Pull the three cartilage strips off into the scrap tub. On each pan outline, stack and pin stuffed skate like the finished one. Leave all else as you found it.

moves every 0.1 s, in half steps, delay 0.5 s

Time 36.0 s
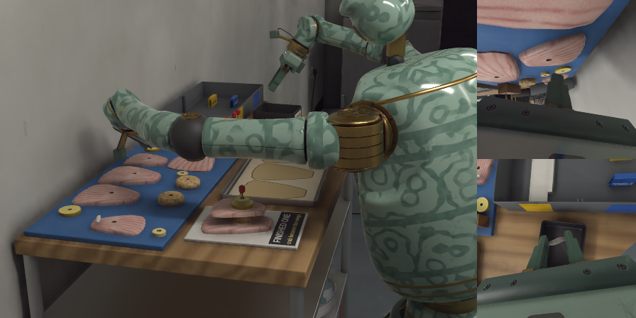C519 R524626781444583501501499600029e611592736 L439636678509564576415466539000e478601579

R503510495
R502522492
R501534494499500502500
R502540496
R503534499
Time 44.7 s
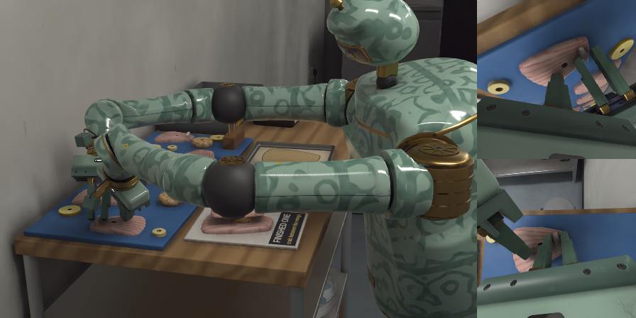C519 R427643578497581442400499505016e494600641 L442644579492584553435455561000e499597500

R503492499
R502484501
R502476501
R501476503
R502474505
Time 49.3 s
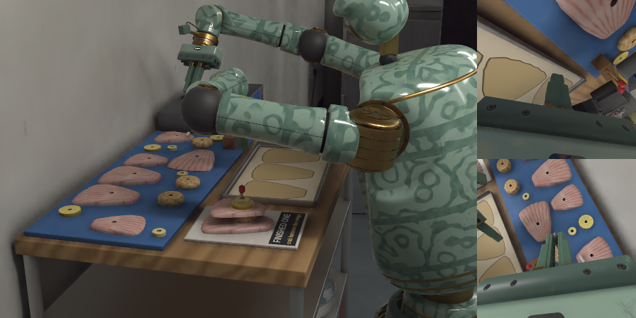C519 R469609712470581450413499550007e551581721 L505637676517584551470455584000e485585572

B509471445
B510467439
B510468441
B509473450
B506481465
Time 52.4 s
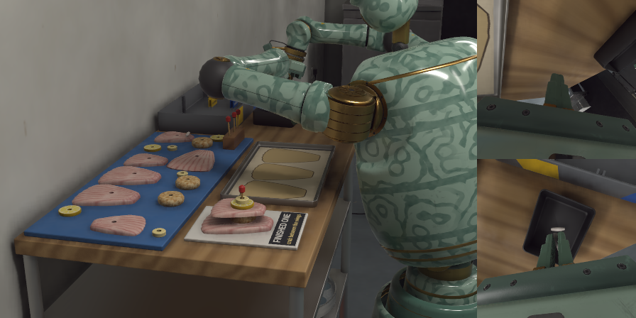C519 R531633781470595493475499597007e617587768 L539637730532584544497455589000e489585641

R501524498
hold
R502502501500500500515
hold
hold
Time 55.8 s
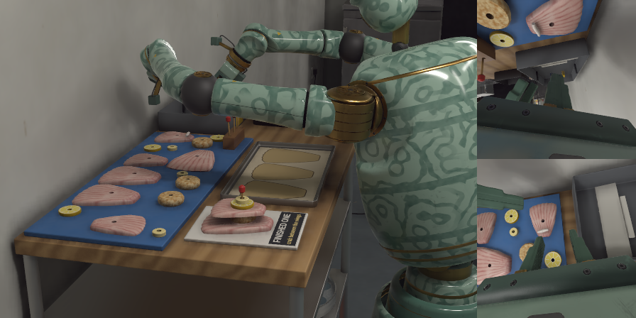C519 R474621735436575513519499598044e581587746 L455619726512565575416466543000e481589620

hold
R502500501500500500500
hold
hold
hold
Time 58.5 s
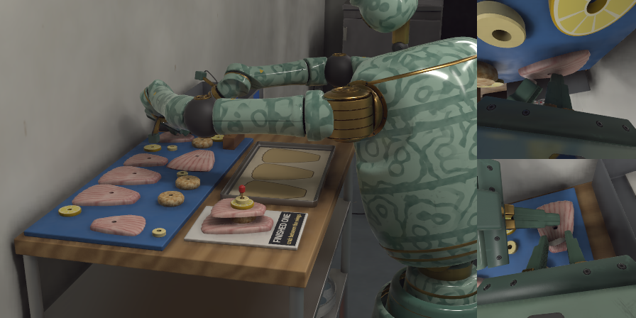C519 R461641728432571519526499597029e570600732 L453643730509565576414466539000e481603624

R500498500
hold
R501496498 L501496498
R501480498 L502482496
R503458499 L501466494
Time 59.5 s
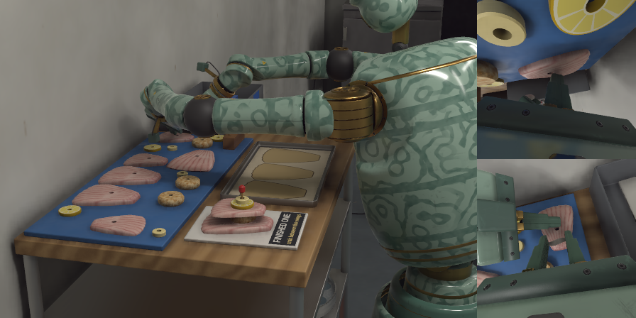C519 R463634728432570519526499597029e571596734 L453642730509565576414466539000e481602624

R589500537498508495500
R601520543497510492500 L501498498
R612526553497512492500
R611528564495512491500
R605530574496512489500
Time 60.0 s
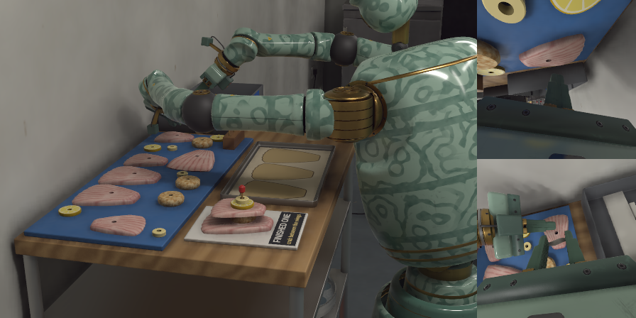C519 R468617730433571520527499596029e575586738 L453637729509565576414466539000e481600622

R590532585496512489500
R580532598498512490500
R567530607497512492500
R554528610495512491500
R543524602496510494500
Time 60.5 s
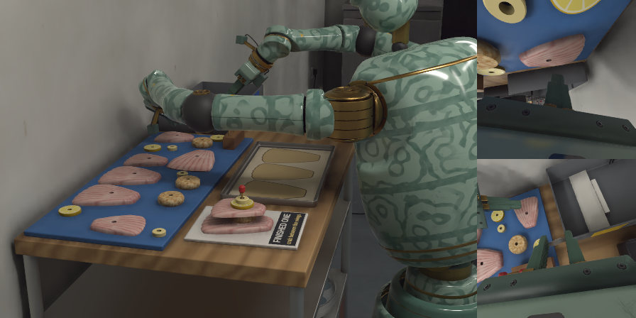C519 R495620743438575524536499593029e595584757 L453636728509565576414466539000e481600622

R538520589498508495500
R528516566498508495500
R520508542
R508504519
R504500506
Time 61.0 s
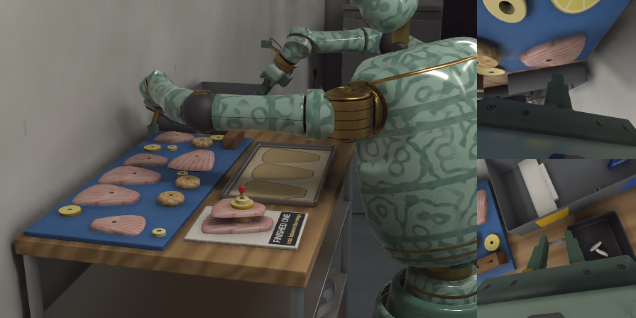C519 R514628769447580528546499589029e614588767 L453636729509565576414466539000e481600622

hold
hold
R502520496500502500500
R500542496
R500548496
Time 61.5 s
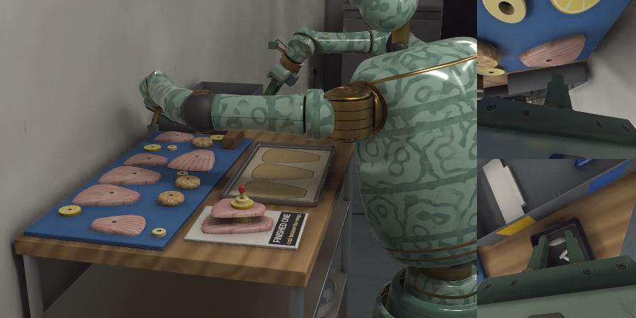C519 R521632784451583529550499587029e620591769 L453637728509565576414466539000e481600622

R499540497
R501524498
R501508498499500502515
hold
R503496499500500500500
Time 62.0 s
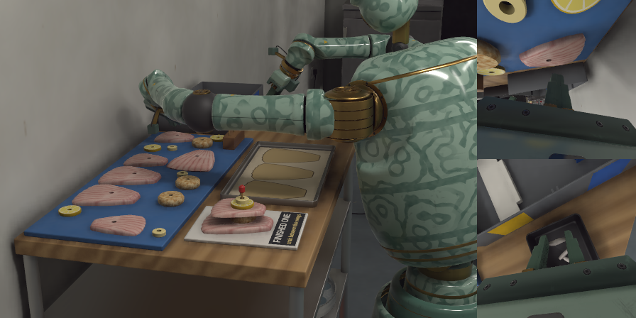C519 R521638784452583529551499586029e619593769 L453637729509565576414466539000e481600622

hold
hold
hold
R500480500 L500500482496508503500
R503460499 L496500461491518505500
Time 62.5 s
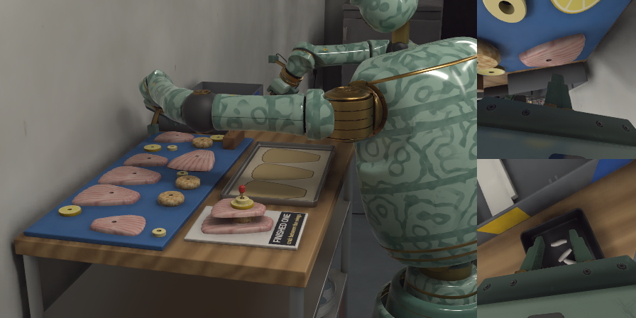C519 R521643784451582529551500586044e620596769 L453636729509565576414466539000e481600622

R514444493499500497500 L490500433483530508500
R533440487497500492500e520456500 L486502414475542510500
R559454479493500486500 L485504396471550515500
R583470470489500481500 L481506381469556519500
R606476462486500478500 L477506372467558522500
R620474457484500473500 L474504373468558525500
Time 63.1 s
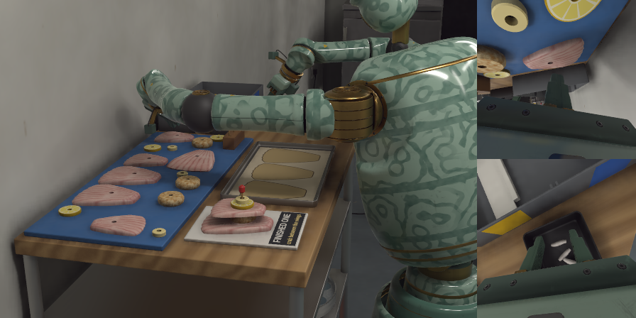C519 R521639784452583529551500586044e620594769 L452637725513567573418466545000e480600621

R628472454483500470500 L472504372468556529500
R629472452483500470500 L470502371470554530500
R626474453483500470500 L469502375474552532500
R623474454483500470500 L469502379476550533540
R614474456484500473500 L470500391479544530540
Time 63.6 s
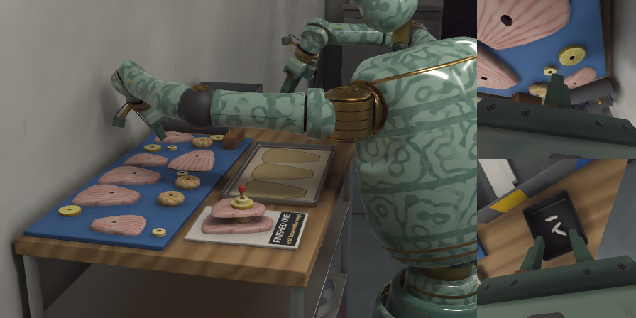C519 R538628777462590523551500586044e630585770 L447638697528585544451473583000e480596618

R600476461487502476500 L474500406485536528540
R574482471489502481500 L481500433490526522540
R551488480493500488500 L487500456493518514540
R527494490 L492498479497508507540
R511498496497500496500 L497498492499502502530
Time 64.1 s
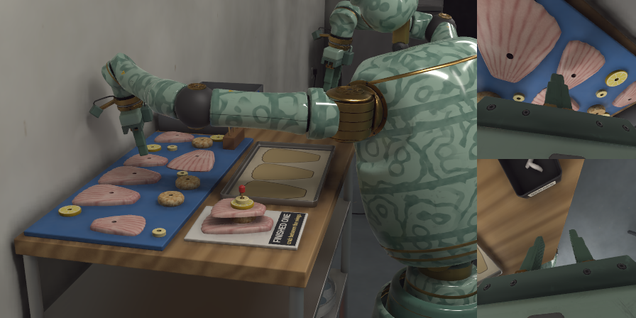C519 R570621765486599509550500586044e649579768 L439639664515598510502490599000e478593604

hold
hold
L501518498498500499500
L501538498
L500544500498502499500
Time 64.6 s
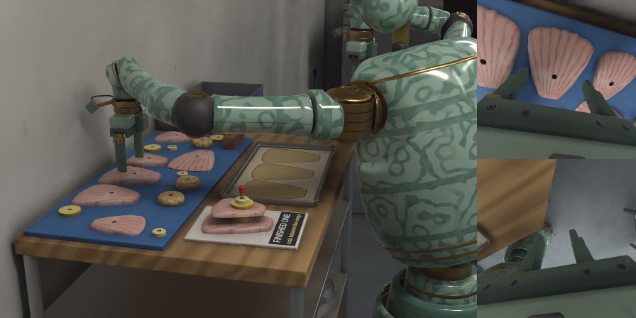C519 R587617758498600501551500586044e658578766 L434639649499600500524500597108e479593592

L501536498
L501518498
L501506498
hold
L500502500499500502496
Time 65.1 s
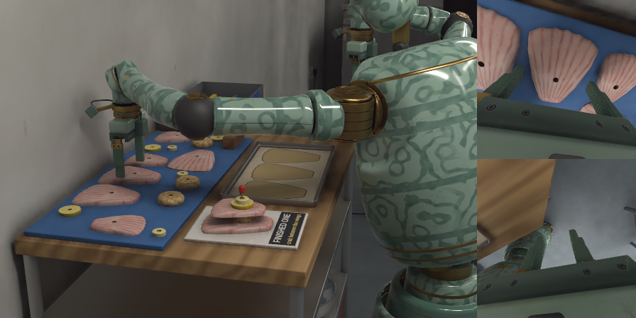C519 R588617758499600500551501586044e658578766 L434643648500600499524501597110e479595592

hold
L501502498498500499496
hold
L499502497500500500496
hold
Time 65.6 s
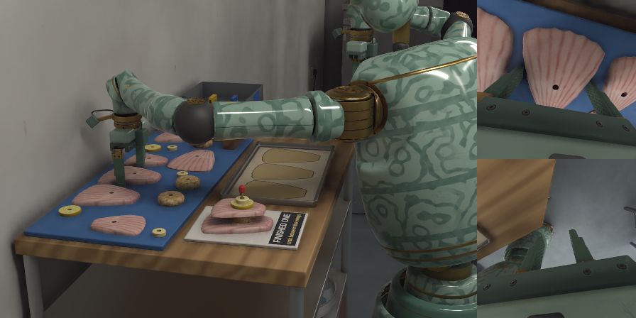C519 R588617758499600500551501586044e658578766 L434648648500600499525501597110e479597592

hold
L501502498500498500496
hold
L500502500500500500496
hold
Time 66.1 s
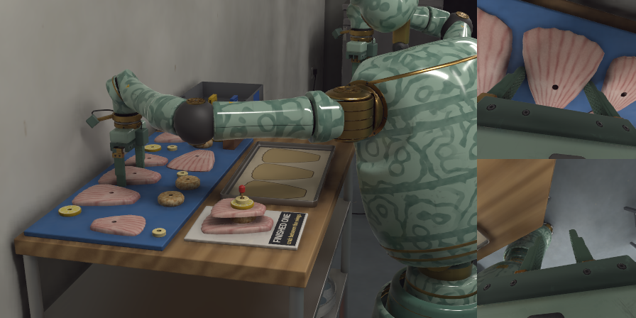C519 R588617758499600500551501586044e658578766 L434648648499600499525501597102e479597592

L500502500500500500496
L501498498
L503484499
L506466501500500500506
L524458511
L544464519
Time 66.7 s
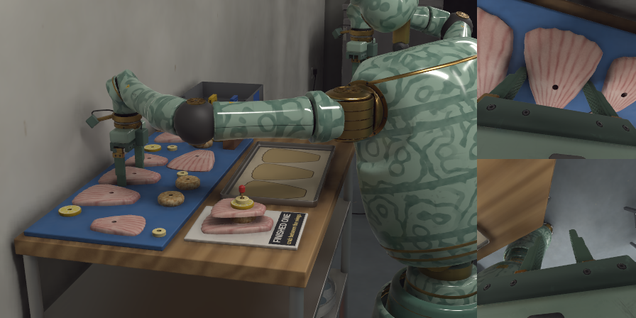C519 R588617758499600500551501586044e658578766 L434648648499600499525501597099e479597592

L566480529
L585492536498500499500
L601498543
L611498546501498498500
L613498547501498498500
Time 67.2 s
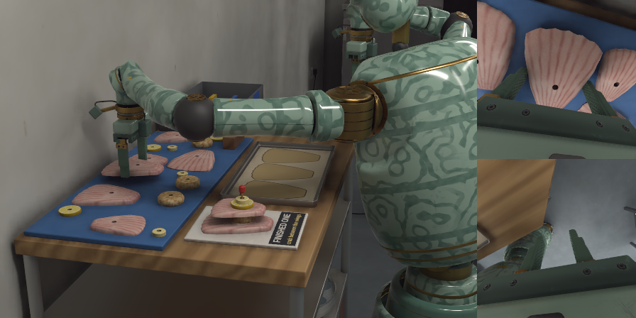C519 R588617758499600500551500586044e658578766 L437642650499600499525501597097e479595591

L616498550
L616498550
L616496550
L616498550501498498500
L616498550
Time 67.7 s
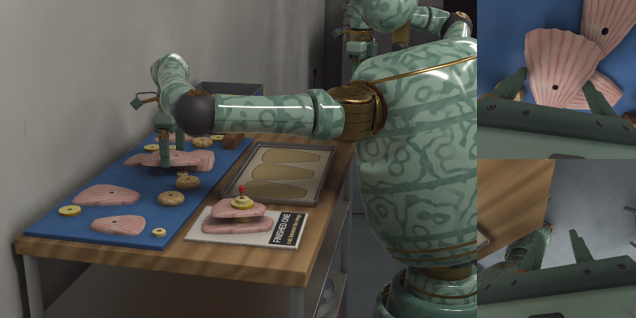C519 R588617758499600500551500586044e658578766 L461640660499600499524501597097e479592590

L616498550
L616498550
L617498551
L613498551
L604498547500498500500
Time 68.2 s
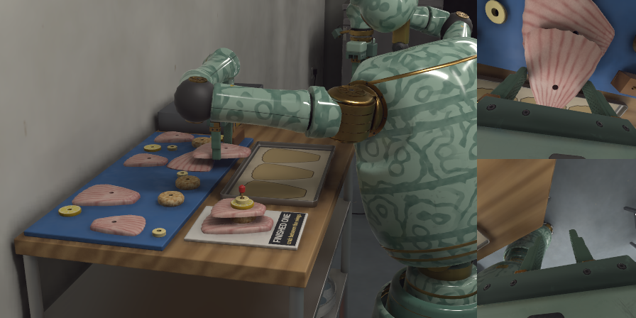C519 R588617758499600500551500586044e658578766 L491640673499600499523501597097e479588601

L588498539
L564496528
L544496519
L523498508
hold
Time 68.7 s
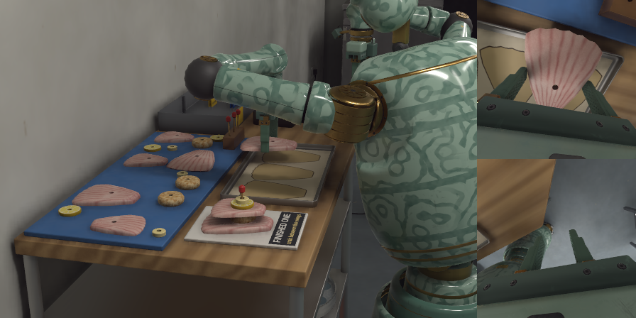C519 R588617758499600500551500586044e658578766 L521640687498600499523501597097e483582624

hold
L500498500
L502502501
L501520498503500499500e494524499
L499538497e491538500
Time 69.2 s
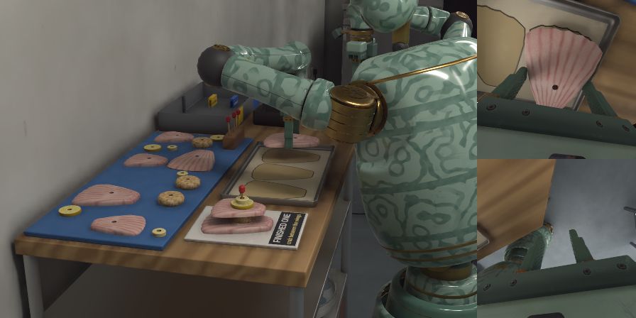C519 R588617758499600500551500586044e658578766 L534640692498600499522501598097e489578637

L499542497
L500538500
L501522498
L501508498500500500512
hold
hold
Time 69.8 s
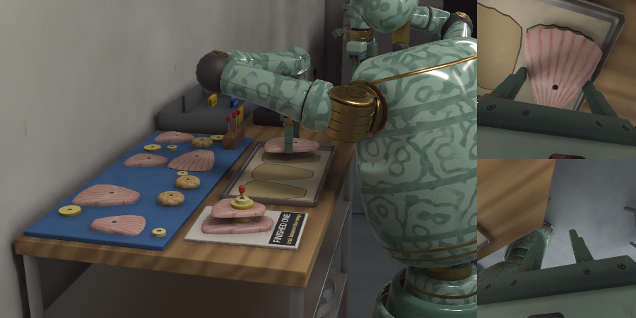C519 R588617758499600500551501586044e658578766 L534645692499600500522500598097e488582637

hold
hold
hold
hold
hold
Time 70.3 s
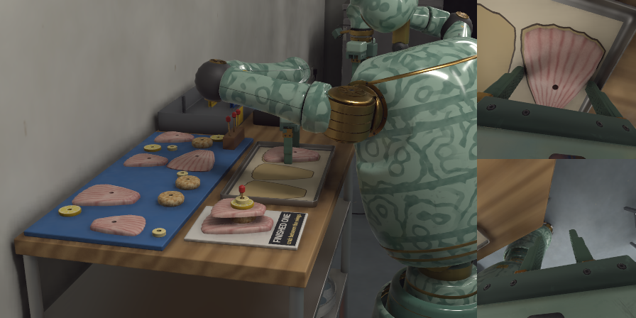C519 R588617758499600500551501586044e658578766 L533650692499600500522500598109e487586638

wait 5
L500498500
hold
hold
L501480498
L501458498
L496436500
L487424505500500500460
L469420510500496500460
L448426515500494500469e501466478
L423440523500492500500e495486478
L401456531500490500500
L386468535500488500500
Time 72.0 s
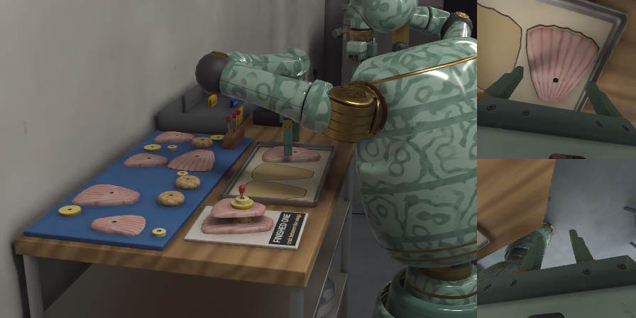C519 R588617758499600500551501586044e658578766 L533642692499600500522500598109e488580636

L384476536499488502500
L381480537501488503500
L381482537501488503500
L392486533501488503500
L404494530501488503500
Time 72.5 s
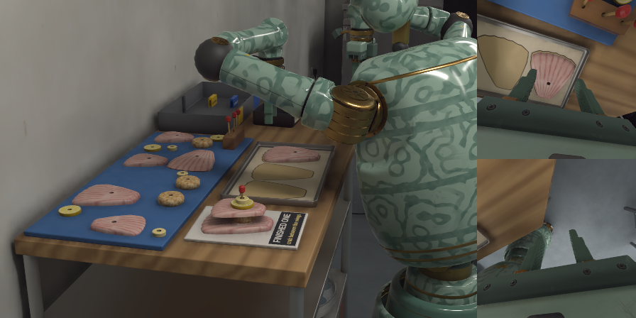C519 R588617758499600500551501586044e658578766 L517625697500600500516500599067e488573631

L422520525501492503500
L438548519501494503500
L464570512
L487578505
L500568500
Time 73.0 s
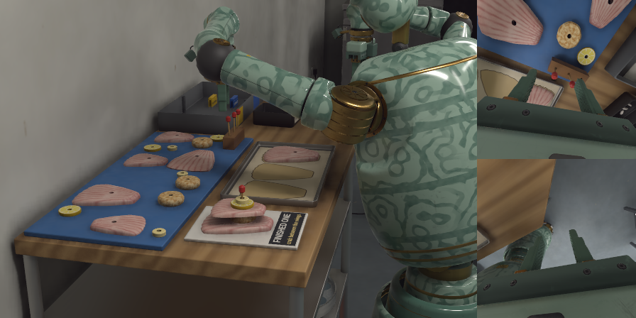C519 R588617758499600500551500586044e658578766 L486619707500600500505500600067e489574635

L502546501
L502524501
hold
hold
hold
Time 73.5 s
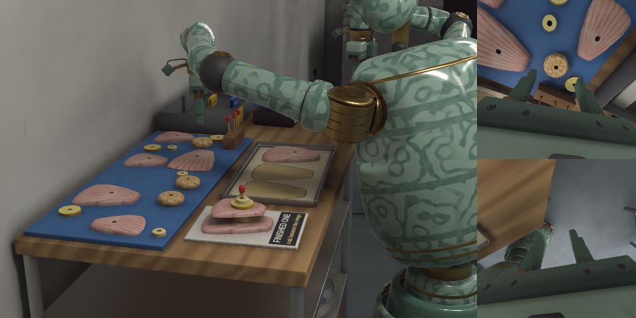C519 R588617758499600500551500586044e658578766 L473632711499600500500500600067e489583640

L502518496498498499500
L502536496498496499500
L501542498
L499536497
L501520498
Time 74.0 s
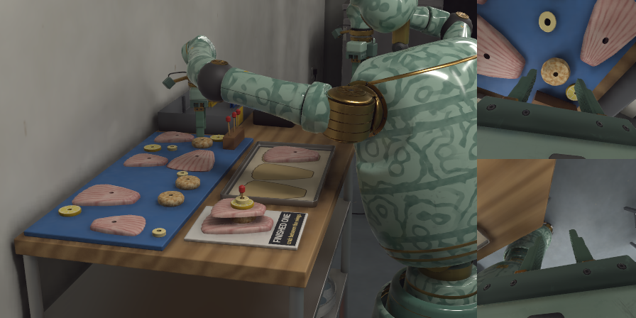C519 R588617758499600500551501586044e658578766 L473638711499600500501500600067e488587640

L501506498
hold
L501498498500500500497
L501498498500500500496
hold
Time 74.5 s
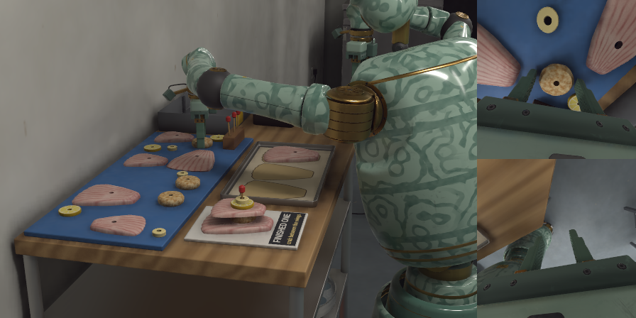C519 R588617758499600500551501586044e658578766 L473647711499600499499501600067e488591640

L500498500500500500497
hold
L503498499500500500497
hold
L501498498500500500497
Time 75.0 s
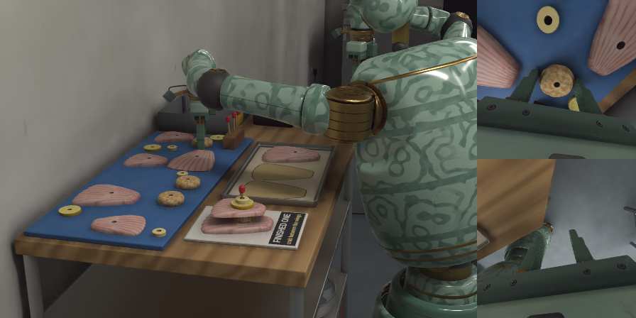C519 R588617758499600500551501586044e658578766 L473647710499600499499501600063e488592640

hold
L500500500
hold
hold
L500500500500500500497
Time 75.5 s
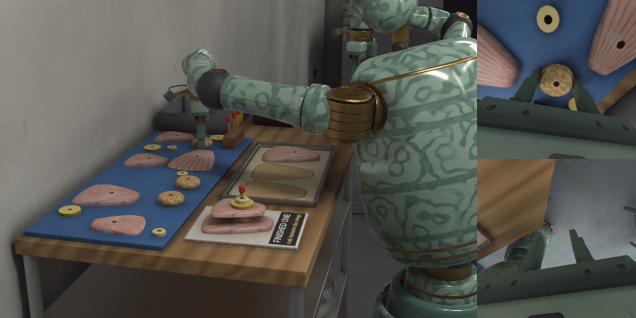C519 R588617758499600500551501586044e658578766 L473647710499600499499501600056e488592640

L501500498500500500496
L501500498499500502509
L501500498499500502497
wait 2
L500498500501500498496
L500498500500500500509
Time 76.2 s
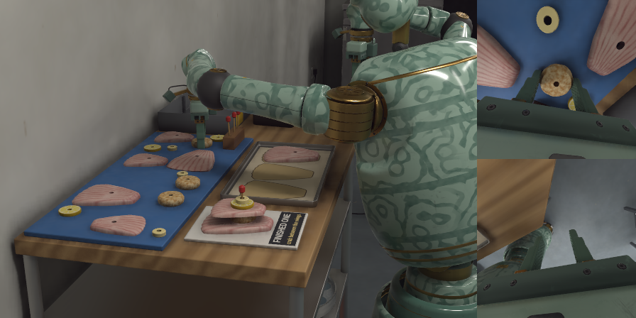C519 R588617758499600500551501586044e658578766 L473647711499600499499501600053e488592640

L501498498500500500497
hold
hold
L502498501502500501496
L502498501500500500509
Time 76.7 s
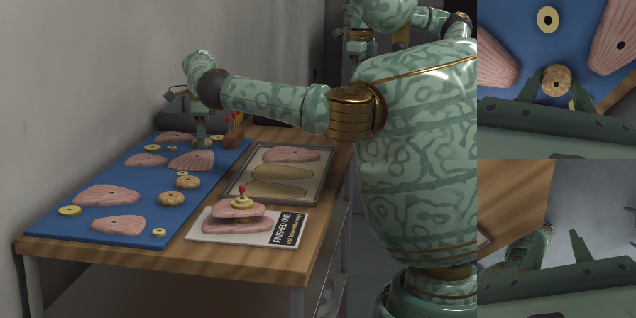C519 R588617758499600500551501586044e658578766 L473647711499600499499501600050e488592640

L501498498500500500497
L501498498500500500496
L500498500500500500509
L500498500500500500509
L501496498
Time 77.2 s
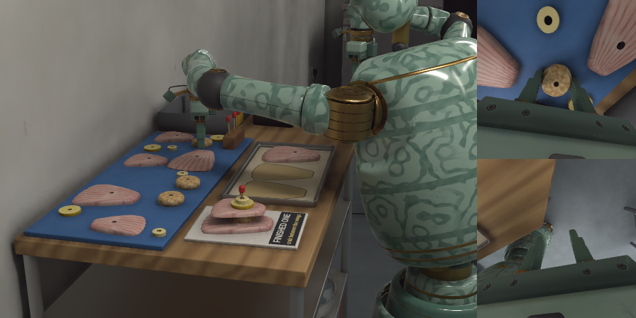C519 R588617758499600500551501586044e658578766 L473647711499600499499501600048e488592640

L501480498500500500509
L501458498500500500509
L502434501
L503418499
L505408498500502500500
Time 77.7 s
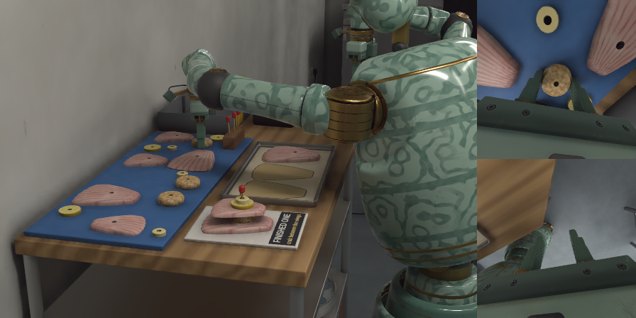C519 R588617758499600500551501586044e658578766 L473647711499600499499501600048e488592640

L513412495500504500500
L538426489500510500500
L565446480500516500500
L587472470500520500500
L602494466498524499500
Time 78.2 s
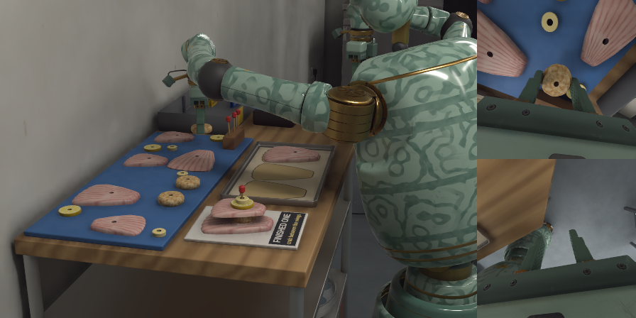C519 R588617758499600500551501586044e658578766 L473634711499600499499501600048e489585640

L616508464498528499500e489496471
L622510462499530497500
L623510461499530497500
L624512461499530497500
L619516463498528499500
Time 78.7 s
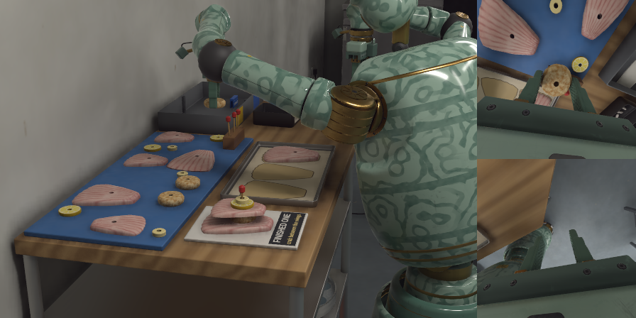C519 R588617758499600500551501586044e658578766 L485618707498600500509500600048e489574635

L607524466498526499500e508504521
L583546473501520498500e501528525
L559566483501514498500
L530562492
L512546497
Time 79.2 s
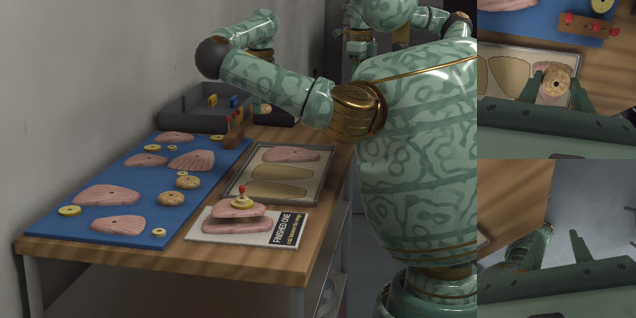C519 R588617758499600500551501586044e658578766 L516621698498600500535500594048e488572631

L504524497
hold
hold
hold
L502520501
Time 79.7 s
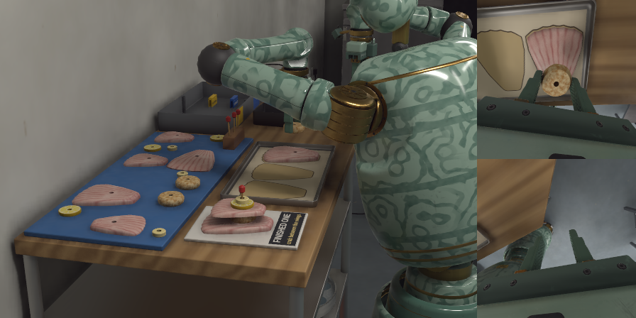C519 R588617758499600500551501586044e658578766 L535633692498600500549501587048e489577637

L502540501499502497500
L503546499
L500538500
L500522500
L501508498502500501518
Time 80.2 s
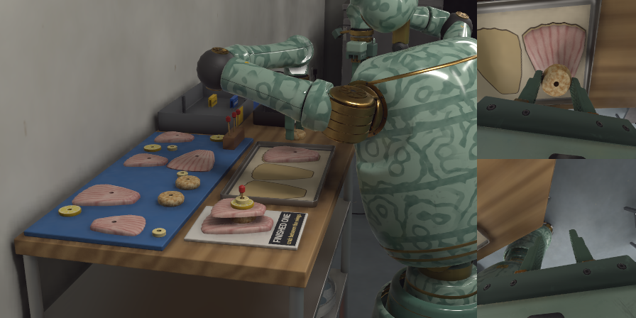C519 R588617758499600500551501586044e658578766 L535636692498600500549501587048e488580637

L501500498
hold
hold
hold
hold
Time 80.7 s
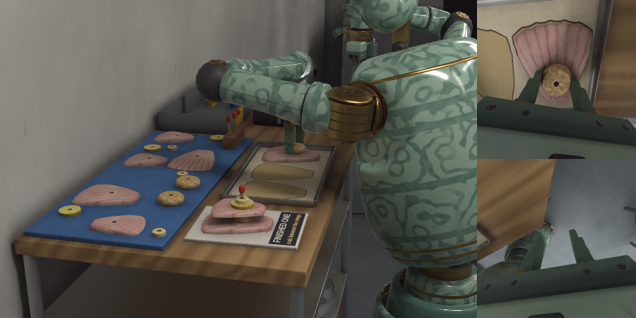C519 R588617758499600500551501586044e658578766 L535646692499600500550500586048e488587638

L501478498e504492502
L498460499
L484452497500498500500
L465458495500496500522
L441474490500494500500
L420492487500494500500
L399500483500492500500
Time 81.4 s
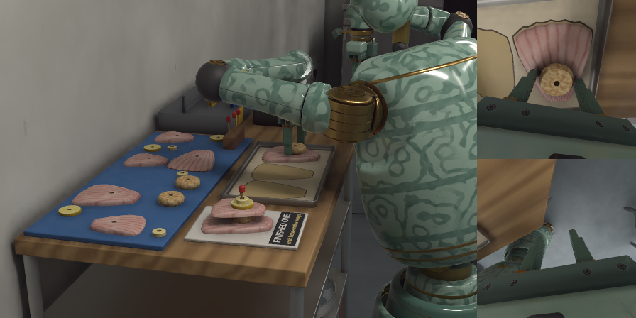C519 R588617758499600500551501586044e658578766 L535645692499600500550500586066e487586638

L384502483499490502500e476524438
Re499492497 L376502481499490502500
L374504480499490502500
L374502480499490502500
L377504480499490502500
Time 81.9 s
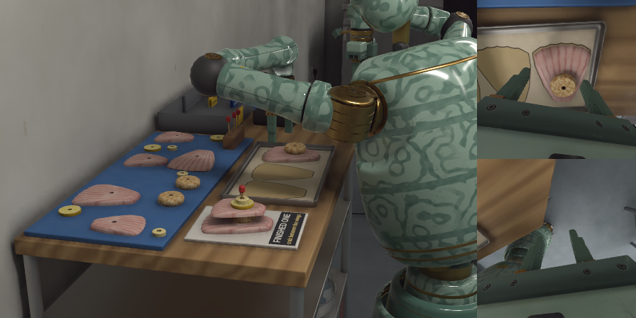C519 R588617758499600500551501586044e658578766 L523636690499600500547500588088e484582629

L372504480499490502500
L372504480500490500500
L372502480501490503500
L376502481501490503500
L384502483499490502500
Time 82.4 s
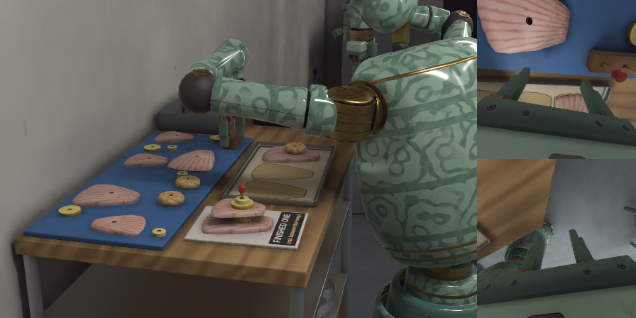C519 R588617758499600500551501586044e658577766 L491637685499600500539501592088e480587614

L400502486499492502500
L425500489501494503500
L454500494501496503500
L477500498
hold
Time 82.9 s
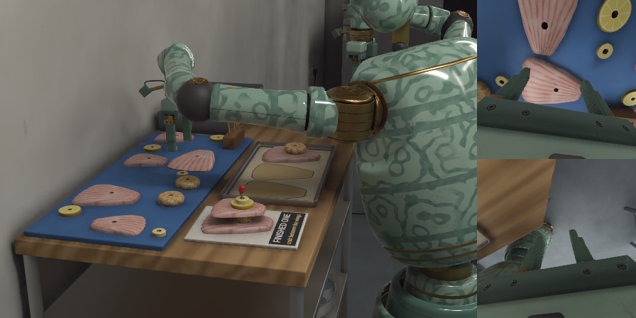C519 R588617758499600500551501586044e658577766 L458638680500600499530501595088e479591611

hold
hold
hold
hold
L501518503
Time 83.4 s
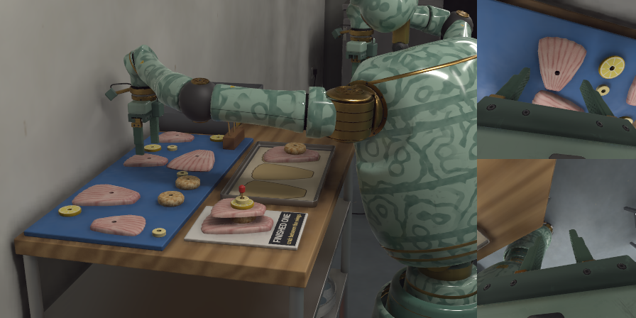C519 R588617758499600500551500586044e658577766 L440638677500600499525501597088e480592617

L501538503500498500500
L501544503
L502536501
L501520498
hold
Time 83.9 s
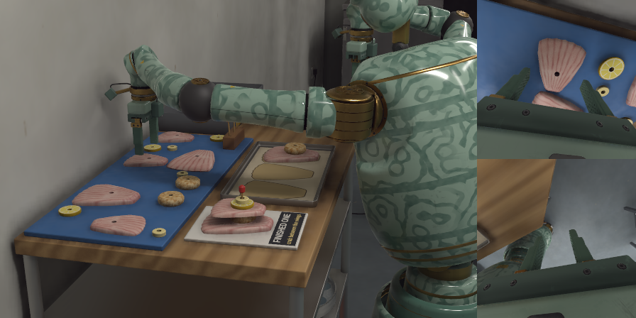C519 R588617758499600500551501586044e658577766 L440639677499600499526501597088e480592617

hold
L500498500502500501497
hold
hold
L501500498500500500497
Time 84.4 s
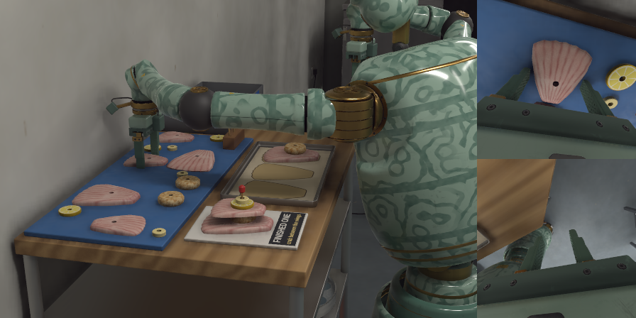C519 R588617758499600500551501586044e658577766 L440648678499600499525501597089e480597617

hold
L501498498500500500497
hold
L502498501500500500497
hold
